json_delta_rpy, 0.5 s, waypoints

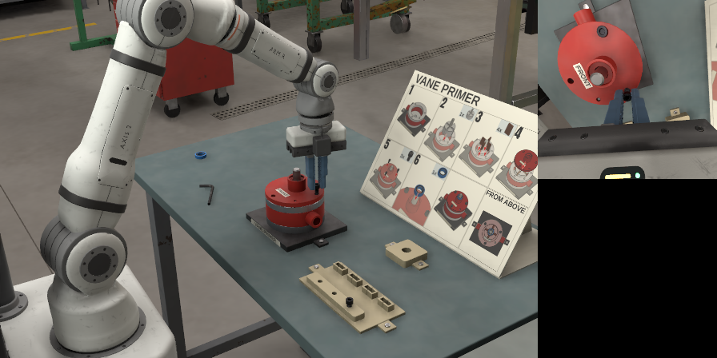R 556 80 963, -1 -1 -100, 98 -21 -1, 11. Camera -119 -1048 1632, 40 80 -45, 88 -47 -4

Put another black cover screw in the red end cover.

{"arm": {"position": {"x": 0.0, "y": 0.0, "z": -12.0}, "rotation": {"roll": 0.1, "pitch": -0.1, "yaw": -0.8}, "grip": 0.00}}
